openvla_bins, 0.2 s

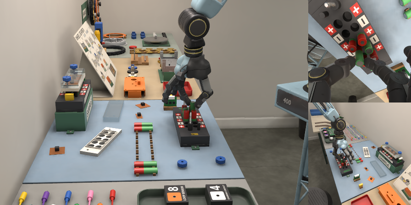R 134 -6 1326, 4 86 51, -83 -25 50, 13, tips 0 -19 176, 30 95 176, 0 17 178, -30 96 176. Camera 558, 0 -94 -35

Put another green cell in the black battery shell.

128 129 128 128 128 128 0 128 128 128 128 128 128 128 128 128 128 128 128
